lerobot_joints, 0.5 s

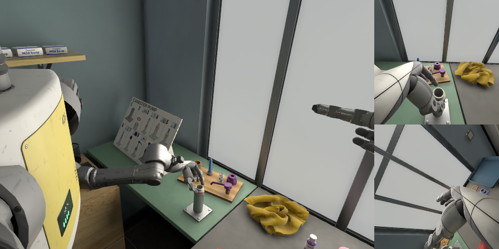R joints 46 32 4 106 -105 79 -88, 606 -80 1451, -3 100 -9, 91 -1 -41, 104, tips 9 -10 133, 25 112 135, 7 113 135, -11 113 131. L joints -14 26 -13 124 -4 -62 85, 502 345 981, 43 -38 -82, -66 -75 1, 27, tips 14 -21 134, 17 -81 136, 7 -47 80, -11 -43 71. Torso joints 919. Base. Camera 238 -372 1598, 25 88 -41, 97 -26 4
{"right_j1.pos": 45.9, "right_j2.pos": 31.9, "right_j3.pos": 3.6, "right_j4.pos": 106.0, "right_j5.pos": -105.2, "right_j6.pos": 78.9, "right_j7.pos": -87.7, "right_grip.pos": 100, "right_thumb_x.pos": 8.8, "right_thumb_y.pos": -10.0, "right_thumb_z.pos": 133.1, "right_index_x.pos": 24.9, "right_index_y.pos": 112.3, "right_index_z.pos": 134.9, "right_middle_x.pos": 6.5, "right_middle_y.pos": 112.7, "right_middle_z.pos": 135.3, "right_ring_x.pos": -11.4, "right_ring_y.pos": 113.1, "right_ring_z.pos": 131.3, "left_j1.pos": -13.6, "left_j2.pos": 26.0, "left_j3.pos": -12.5, "left_j4.pos": 124.3, "left_j5.pos": -4.3, "left_j6.pos": -62.0, "left_j7.pos": 85.4, "left_grip.pos": 26, "left_thumb_x.pos": 13.7, "left_thumb_y.pos": -20.9, "left_thumb_z.pos": 134.0, "left_index_x.pos": 16.6, "left_index_y.pos": -81.0, "left_index_z.pos": 135.7, "left_middle_x.pos": 7.1, "left_middle_y.pos": -46.7, "left_middle_z.pos": 79.7, "left_ring_x.pos": -10.6, "left_ring_y.pos": -43.1, "left_ring_z.pos": 70.7, "t1.pos": 919.1, "forward.pos": 0.0, "left.pos": 0.0, "turn_left.pos": 0.0}

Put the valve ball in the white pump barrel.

{"right_j1.pos": 45.9, "right_j2.pos": 31.8, "right_j3.pos": 3.6, "right_j4.pos": 106.0, "right_j5.pos": -105.3, "right_j6.pos": 78.9, "right_j7.pos": -87.7, "right_grip.pos": 100, "right_thumb_x.pos": 8.8, "right_thumb_y.pos": -9.9, "right_thumb_z.pos": 133.1, "right_index_x.pos": 24.9, "right_index_y.pos": 112.2, "right_index_z.pos": 134.9, "right_middle_x.pos": 6.5, "right_middle_y.pos": 112.7, "right_middle_z.pos": 135.4, "right_ring_x.pos": -11.4, "right_ring_y.pos": 113.0, "right_ring_z.pos": 131.4, "left_j1.pos": -12.7, "left_j2.pos": 30.5, "left_j3.pos": -8.8, "left_j4.pos": 126.1, "left_j5.pos": 1.1, "left_j6.pos": -64.6, "left_j7.pos": 85.4, "left_grip.pos": 18, "left_thumb_x.pos": 14.7, "left_thumb_y.pos": -25.9, "left_thumb_z.pos": 134.0, "left_index_x.pos": 16.6, "left_index_y.pos": -75.0, "left_index_z.pos": 135.7, "left_middle_x.pos": 7.1, "left_middle_y.pos": -46.8, "left_middle_z.pos": 80.0, "left_ring_x.pos": -10.6, "left_ring_y.pos": -43.1, "left_ring_z.pos": 71.7, "t1.pos": 919.4, "forward.pos": 0.0, "left.pos": 0.0, "turn_left.pos": 0.0}
